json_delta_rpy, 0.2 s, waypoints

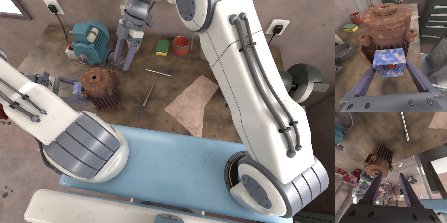R 621 231 263, -37 37 -85, -63 -78 -6, 47. L 562 440 90, 23 -76 -60, -96 -29 -1, 80. Camera 222 -10 726, 43 8 -90, 16 -99 -1

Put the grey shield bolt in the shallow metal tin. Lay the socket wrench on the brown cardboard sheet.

{"right": {"position": {"x": 36.6, "y": -33.5, "z": -41.0}, "rotation": {"roll": -7.6, "pitch": -12.5, "yaw": 4.4}}, "left": {"position": {"x": -5.3, "y": 19.2, "z": 16.7}, "rotation": {"roll": 2.0, "pitch": -1.0, "yaw": 2.3}}}
